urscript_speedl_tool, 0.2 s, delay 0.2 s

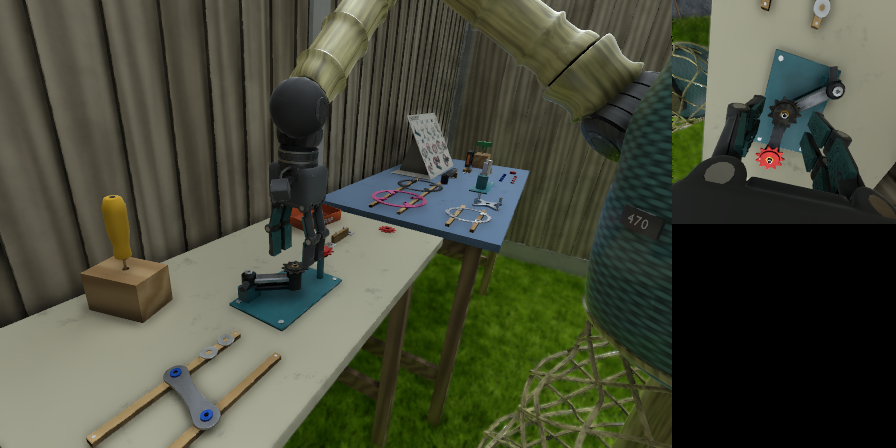R -52 266 534, 0 100 0, -86 0 52, 58. Camera 369, 2 38 93, 100 -6 0

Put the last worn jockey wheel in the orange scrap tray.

speedl(in_tool([0.001, 0.000, 0.000, 0.00, 0.00, 0.00]), a=5)
rq_move(123)
